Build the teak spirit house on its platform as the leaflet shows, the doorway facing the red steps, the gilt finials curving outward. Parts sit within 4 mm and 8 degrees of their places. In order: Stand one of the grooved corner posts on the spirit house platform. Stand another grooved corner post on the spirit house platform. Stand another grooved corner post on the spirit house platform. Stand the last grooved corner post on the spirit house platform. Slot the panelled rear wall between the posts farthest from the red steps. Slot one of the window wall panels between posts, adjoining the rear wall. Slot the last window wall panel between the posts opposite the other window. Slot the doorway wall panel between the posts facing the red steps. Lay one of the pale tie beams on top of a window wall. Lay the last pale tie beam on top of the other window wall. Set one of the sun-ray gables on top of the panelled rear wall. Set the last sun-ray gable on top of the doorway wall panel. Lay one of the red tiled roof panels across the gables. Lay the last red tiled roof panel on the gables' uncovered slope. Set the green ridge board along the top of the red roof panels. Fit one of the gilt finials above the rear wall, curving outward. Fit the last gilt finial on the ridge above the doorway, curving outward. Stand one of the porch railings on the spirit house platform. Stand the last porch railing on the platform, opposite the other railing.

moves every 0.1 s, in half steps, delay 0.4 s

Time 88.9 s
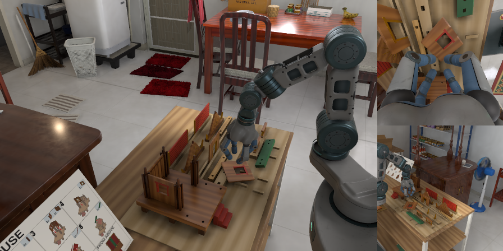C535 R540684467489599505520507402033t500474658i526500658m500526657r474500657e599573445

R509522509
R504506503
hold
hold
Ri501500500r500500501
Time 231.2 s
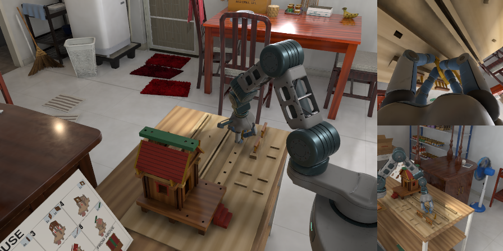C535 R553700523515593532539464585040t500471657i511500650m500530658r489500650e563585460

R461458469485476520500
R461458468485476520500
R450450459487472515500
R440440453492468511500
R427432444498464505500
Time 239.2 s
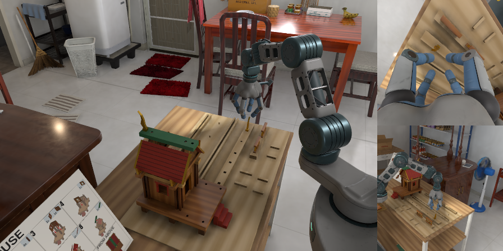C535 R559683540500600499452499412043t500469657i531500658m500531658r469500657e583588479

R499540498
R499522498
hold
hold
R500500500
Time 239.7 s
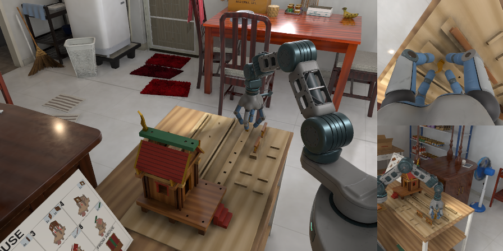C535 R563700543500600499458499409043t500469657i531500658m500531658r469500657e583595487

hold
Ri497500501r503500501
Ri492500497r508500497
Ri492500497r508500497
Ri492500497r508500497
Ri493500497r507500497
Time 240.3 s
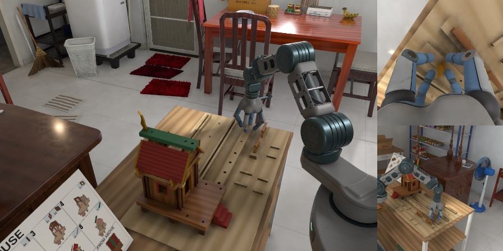C535 R562703543500600500458500409043t500469657i531500658m500531658r469500657e582596487

Ri493500497r507500497
Ri493500497r507500497
Ri493500497r507500497
Ri493500496r507500496
Ri493500496r507500496
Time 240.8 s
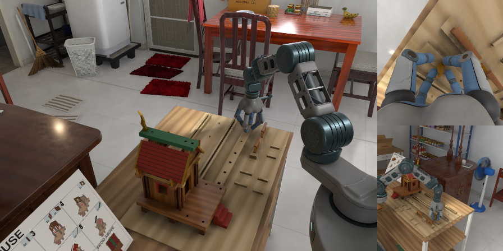C535 R562703543500600500458500409043t500469657i521500654m500531658r480500654e582596487

Ri493500496r507500496
Ri493500496r507500496
hold
R500490500
R500474500
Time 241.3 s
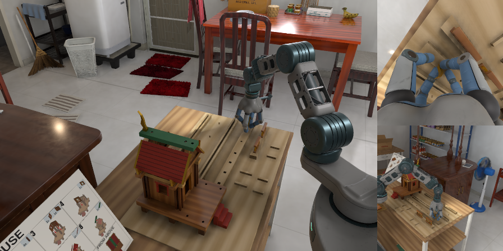C535 R562703543500600500458500409043t500469657i512500650m500531658r489500650e582596487

R495460489500504500500
R484456470500512500500
R469448448500520500500
R458438429500530500500
R454432416500536500500
R451430408497536499500
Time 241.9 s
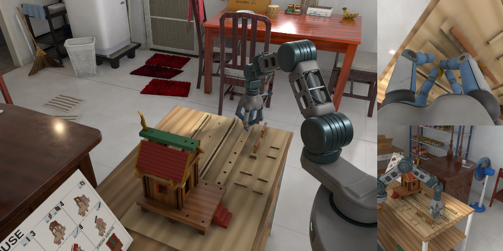C535 R562698542500600500457500410043t500469657i511500649m500531658r489500649e583594485

R450430407497536499500
R449430409497538499500
R450430407497538499500
R450430407497538499500
R448430407498538501500
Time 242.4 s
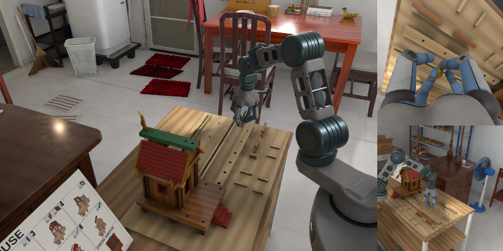C535 R551682523500600501434500425043t500469657i511500649m500531658r489500649e579581466

R448432407498536501500
R448432407497536499500
R448432407497538499500
R448432407497538499500
R448432407499536498500
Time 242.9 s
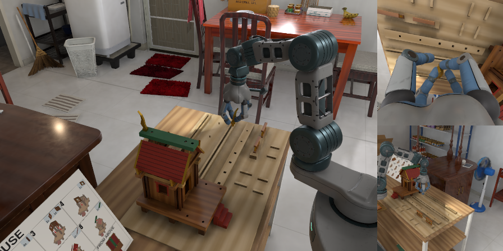C535 R538663499500600501412500453043t500469657i511500649m500531658r489500649e578574443

R448432407500536500500e486498447
R447432406498536501500e483500450
R447434406497536499500
R448436407497534499500
R447440406500534500500
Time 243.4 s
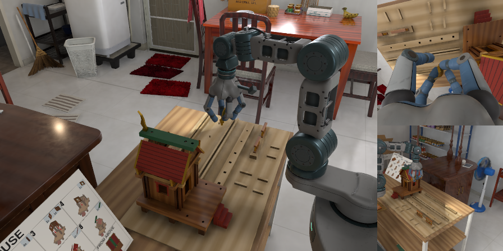C535 R524645474500600501401500485043t500469657i511500649m500531658r489500649e578572426

R445446402500534500500
R447466406500534500500
R449498415498532501500
R463522436498524501500
R479532465500514500500
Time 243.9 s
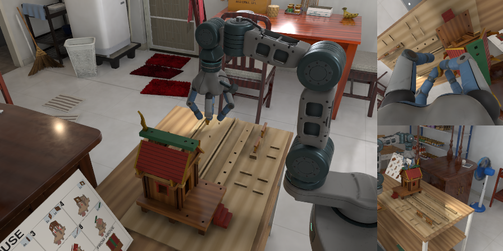C535 R510627448500600500402500518043t500469657i511500649m500531658r489500649e573572415

R491526486500506500500
R496512497
hold
hold
hold
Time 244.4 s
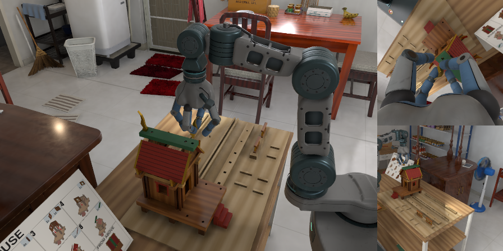C535 R499627429500600500409500542043t500469657i511500649m500531658r489500649e567573408

hold
R502502499501500502500
R502506499
R502512499500498504500
R502516499
R502518499
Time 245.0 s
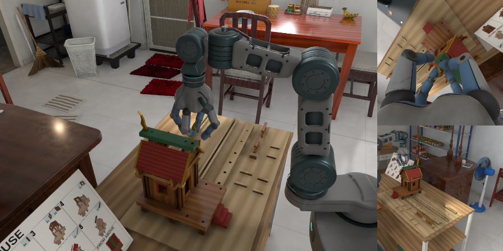C535 R499628429500600500410500543043t500469657i511500649m500531658r489500649e567573407

R500518500
R501512502
R501504502
hold
hold
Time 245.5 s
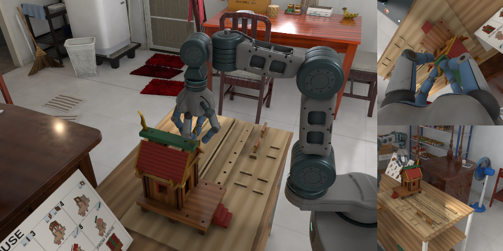C535 R499632429498600500409498542043t500469657i511500649m500531658r489500649e569573407

hold
hold
Ri503500500r497500500
hold
Rr497500500
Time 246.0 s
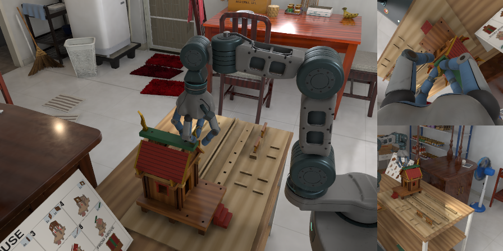C535 R499633429498600500409498542043t500469657i511500649m500531658r489500649e569573407

Ri503500500r497500500
Ri506500503r494500503
Ri507500503r493500503
Ri507500503r493500503
Ri507500503r493500503
hold
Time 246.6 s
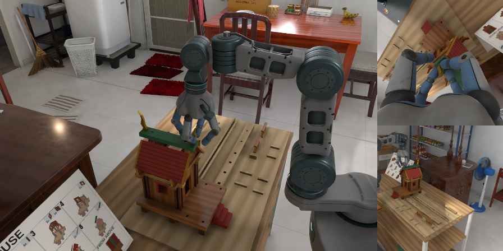C535 R499633429498600500409498542043t500469657i514500649m500531658r486500649e569573407

Ri503500502r497500502
Ri502500502r498500502
hold
R500496500i506500503m500499500r494500503
R500480500t500504499i499500500m500493498r501500500
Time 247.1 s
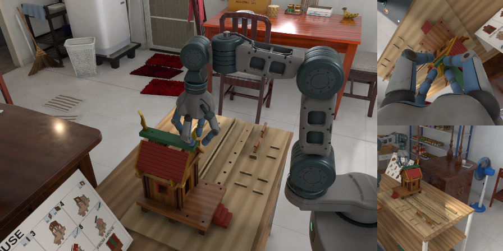C535 R499633429498600500409498542043t500469657i523500654m500531658r477500654e569573407

R502464499t500503501i502500502m500498500r498500502e502498514
R508462498t500505498i493500498m500492497r507500498e512498536
R513466500500498500500t500499501i502500501m500501501r498500501e520498537
R518470500t500499501
R516468497500498500500t500499501
R516468497500496500500
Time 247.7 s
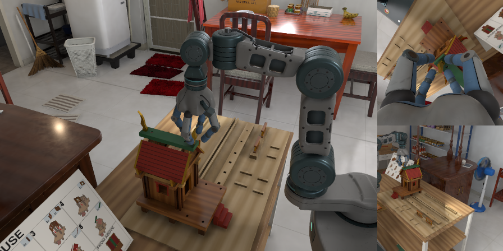C535 R499629428497600500409498542037t500471657i527500656m500527657r473500656e569572408

R535476513500492500500
R558488530500486500500
R573514552500482500500
R574540574502478499500
R569558587502478499500
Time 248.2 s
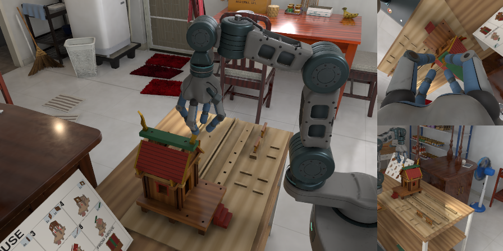C535 R503620428497600501408497540037t500472658i528500657m500528658r472500657e574572413

R566566589502478499500
R561570588502478499500
R559572587503480501500
R559574587504480500500
R558576586504478500500
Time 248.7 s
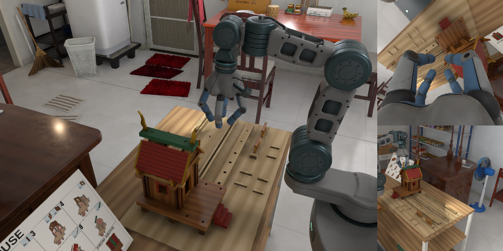C535 R521626443497600501403496524037t500472657i528500657m500528658r472500657e589572417

R555578585504478500500
R555578585506480499500
R557578584506480499500
R559580583505478497500
R558582581505478497500
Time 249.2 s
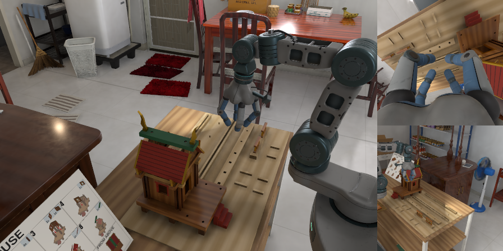C535 R537646467496600502400496503037t500472657i528500657m500528658r472500657e596573422

R557584579506478495500
R555586576509480491500
R553586570511482486500
R542580557509484487500
R529574544507488490500
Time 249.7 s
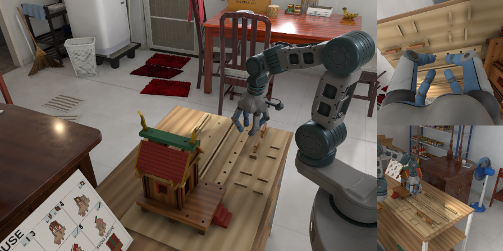C535 R552668489496600504402497483037t500472657i528500657m500528658r472500657e596572435

R516566525506494493500
R504558509
R498550501
R498542501
R498526501
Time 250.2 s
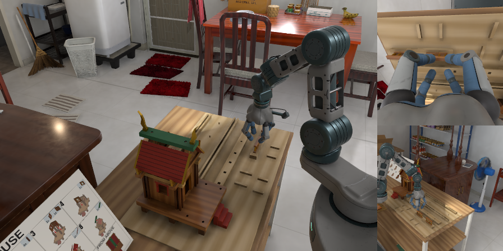C535 R565691505504599509406507467037t500472657i528500657m500528658r472500657e589575455

hold
hold
hold
hold
hold
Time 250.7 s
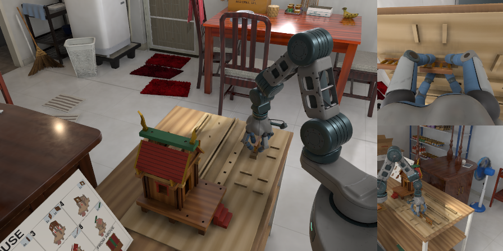C535 R566703507506599511406509467037t500472657i528500657m500528658r472500657e583579464

Rt500505500i496500500m500495500r504500500
hold
Rt500505500i495500500m500495500r504500500
Rt500505500i495500500m500495500r505500500
Rt500505500i496500500m500495500
Rt500505500i495500500m500495500r505500500
Rt500505500i495500500m500494500r505500500
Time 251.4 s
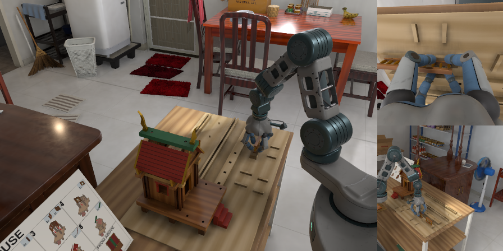C535 R566703507506599511406509467031t500475657i526500657m500525658r474500657e583579464

Rt500505500i495500500m500494500r505500500
Rt500505500i495500500m500494500r505500500
Rt500505500i495500500m500494500r505500500
Rt500505500i495500500m500494500r505500500
Rt500501500i495500500m500499499r505500500
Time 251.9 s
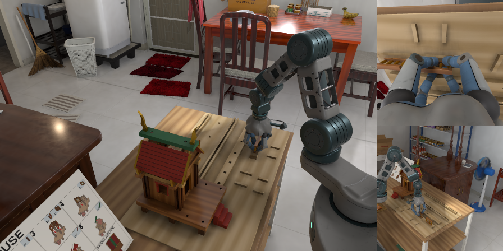C535 R566703507506599511406509467016t500482657i520500657m500518658r480500657e583579464

Rt500500499i495500500r500500499
Rt500502499i499500499m500497498r501500499
Rt500508496i492500495m500488495r509500495
Rt500513494i485500491m500481491r518500491
Ri484500491
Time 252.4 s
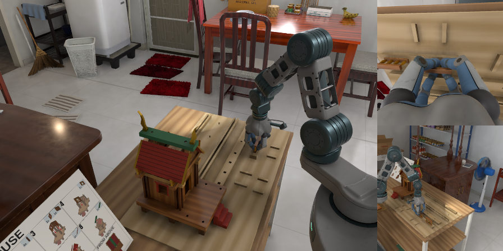C535 R566703507506599511406509467006t500488658i513500658m500513659r486500658e583579464

Rt500513493i483500490m500480489r517500490
R501492502t500514492i482500489m500479487r518500489
R501476502t500515491i480500487m500477485r520500487
R497460495501496502500
R487450477499488503500m500477486r520500488
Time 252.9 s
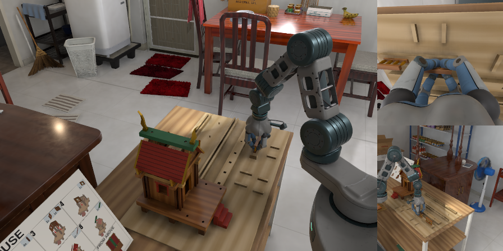C535 R566703506506599511406509467003t500489657i511500657m500511658r489500657e583579464

R471450452495478504500
R453454427493466508500
R444462409493460508500
R440468400494456507500
R436474397497454504500
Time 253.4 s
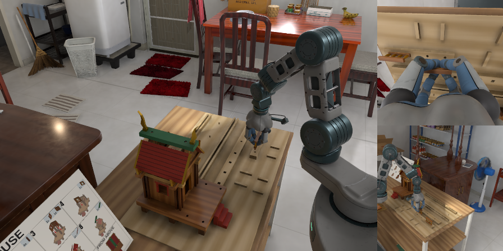C535 R564694503503599511408507461002t500489657i510500656m500510657r489500656e587576458

R436478397498454501500
R437482395497454499500
R438482396500454500500
R438482396500454500500
R440480396500456500500
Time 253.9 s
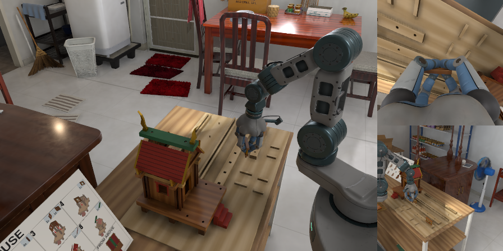C535 R548685478495600507430501429002t500489657i510500656m500510657r489500656e592572440

R440482396500456500500
R439484394500456500500
R439486394500458500500
R438490396500458500500
R435496398500456500500
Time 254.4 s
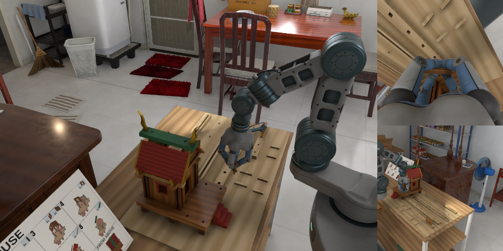C535 R531680450493600505465502406002t500490657i510500656m500510657r489500656e591572429

R431508400503454501500
R433522408504456500500
R436536420504460500500
R451542441504470500500
R472540469503484501500
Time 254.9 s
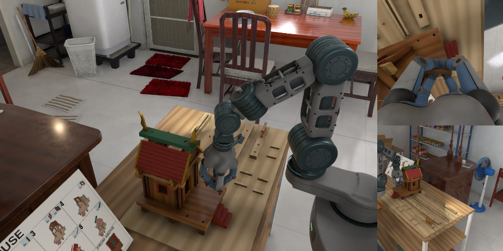C535 R514677422492600503506503400002t500490657i510500656m500510658r489500656e581572423

R489528490501492502500
R497514499
hold
hold
Rt500511494i486499492m500483490r513499493
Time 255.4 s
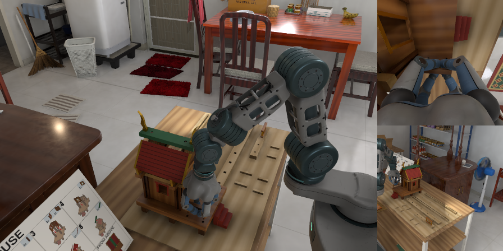C535 R501687406492600504533507406002t500490657i510500656m500510658r489500656e561575413

Ri487499492r513499493
Ri486499492r513499493
R499508503500502500500r513499493
R499516503
R501522502
R501522502
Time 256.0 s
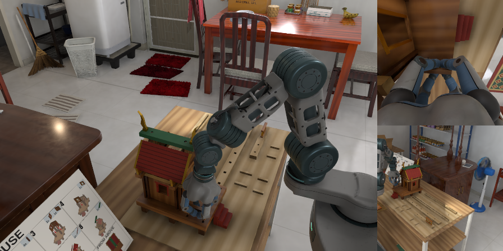C535 R501688406491600504533507406002t500489657i510500656m500511658r489500657e560575413

R501514502
hold
Rt500513493i484499491m500481489r516499491
Rt500514492i482499489m500479487r518499489
Rt500512493i485499491m500482489r515499491
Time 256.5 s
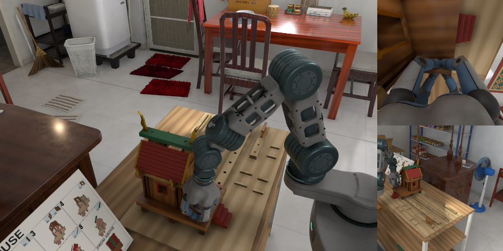C535 R501692406492600504533507406002t500489657i511500656m500511658r489500657e557576413

Rt500504498i494500497m500493497r506500497
Rt500499500i501500500m500501500r499500500
Rt500497500i503500500m500503500r497500500
Rt500495500i505500500m500505500r495500500
Rt500484500i517500500m500518500r484500500
Rt500485500i514500501m500520500r484500500
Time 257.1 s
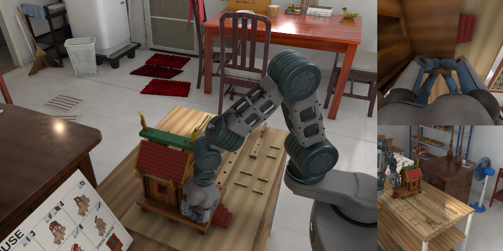C535 R501693406492600504533507406003t500489657i511500657m500511658r488500657e557577413

Rt500490500m500519499r489500500
Rm500506499r497500500
Rm500498500
hold
hold
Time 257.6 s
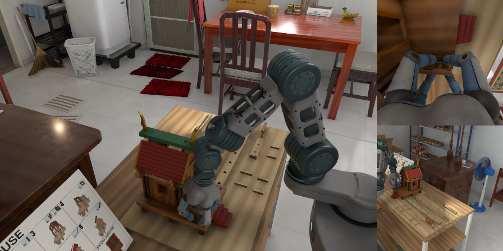C535 R501693407492600504532507406035t500473657i525500657m500527658r473500657e556577413

R500496500
R500482500
R500466500
R503448501
R509436505500502500500
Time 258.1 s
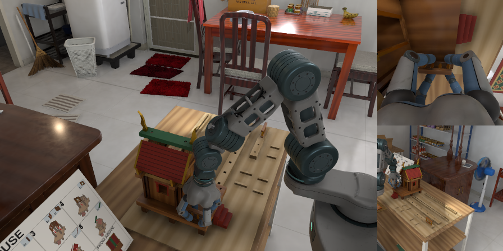C535 R501693407492600504533507406037t500472657i527500657m500528657r472500657e556577413

R534434521498508501500
R560442543496516500500
R574456569493526499500
R576472588493532499500
R572488601496538500500
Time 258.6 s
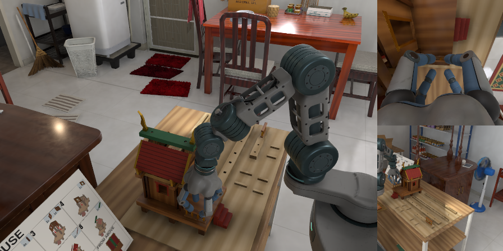C535 R502680407491599504531507405037t500472657i527500657m500528657r472500657e564574414

R564500609499540498500
R558506614499540498500
R556510615499540498500
R556512615501540497500
R554512611502538499500
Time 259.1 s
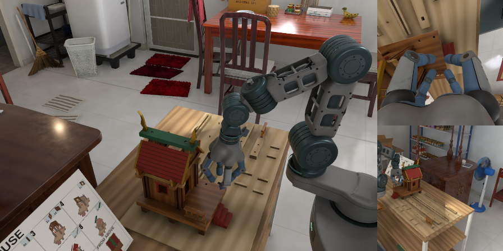C535 R521672428490600502504502400037t500472657i527500657m500528657r472500657e589572424

R554514611500538500500
R557514612500540500500
R557514612502538499500
R556514611502538499500
R560516609500538500500
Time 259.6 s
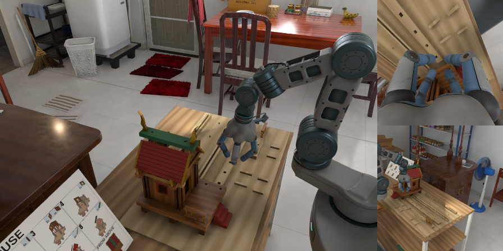C535 R537675459492600504468502405037t500472657i527500657m500528657r472500657e597572430

R560516609501538502500
R560516609503538501500
R560516609502538499500
R560520609502538499500
R562524608503536496500
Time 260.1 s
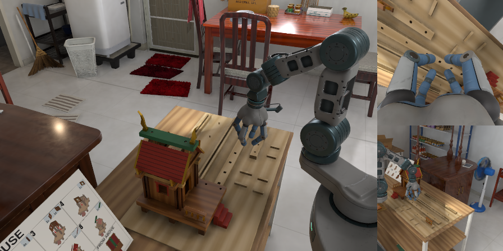C535 R553679489494600506437501423037t500472657i527500657m500528657r472500657e597572441

R559526603506536493500
R556530595507534490500
R545538578506528493500
R532544558505520496500
R516548530504510498500
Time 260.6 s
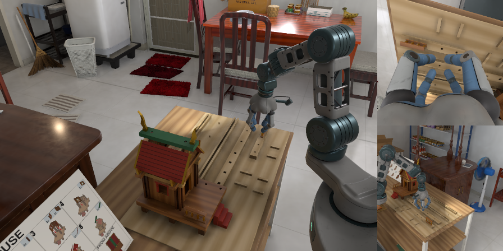C535 R569684518499600508414503449037t500472657i527500657m500528657r472500657e595575459

R502552508
R497548499502500499500
R497540499
R497524499
hold
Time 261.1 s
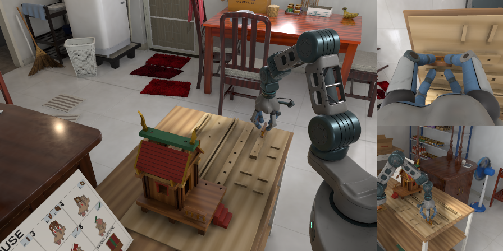C535 R579696534505599510406508466037t500472657i527500657m500528657r472500657e594582476

hold
hold
hold
hold
Rt500505500i495500500m500496500r504500500
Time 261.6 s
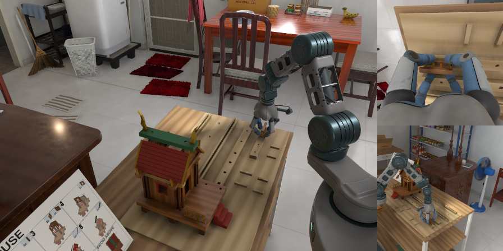C535 R579703534505599511406508466037t500472657i527500657m500528657r472500657e592586480

hold
Rt500505500i495500500m500495500r504500500
Rt500505500i495500500m500495500r504500500
Rt500505500i495500500m500495500r504500500
Rt500505500i495500500m500495500r504500500
Rt500505500i495500500m500495500r504500500
Rt500505500i495500500m500495500r504500500
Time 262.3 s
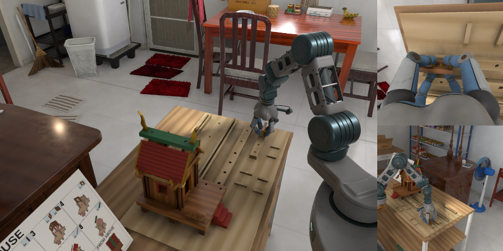C535 R579703534505599511406508466027t500477657i522500658m500524657r476500657e591586480

Rt500505500i495500500m500495500r504500500
Rt500505500i495500500m500495500r504500500
Rt500505500i495500500m500495500r504500500
Rt500505500i494500500m500498500r504500500
Rt500501499i498500499r501500500
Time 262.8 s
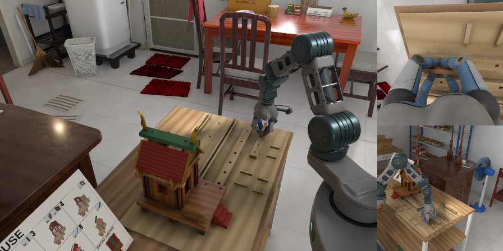C535 R579703534505599511406508466012t500485658i515500658m500516657r482500657e592586480

Rt500506496i490500494m500490495r508500496
Rt500511492i482500488m500482489r516500490
Rt500515491i476500484m500477485r522500486
R501492502m500478486r519500488
R499474503i478500486r517500490
R495458494503496501500m500479487
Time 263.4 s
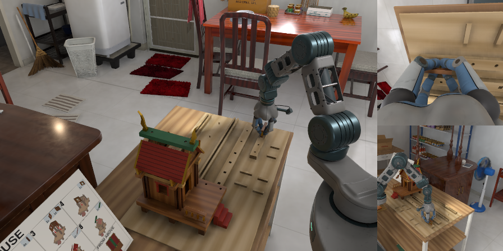C535 R579703534505599511406508466005t500489658i512500658m500513658r485500658e592586480

R485448476501488502500
R468448446497476504500t500511494i481500489m500481489r514500492
R450452422496462506500t500509495i484500491m500484491r511500494
R442460404494452507500t500511494i482500489m500482489r513500492
R436468397495450504500t500512493i480500487m501479487r515500491
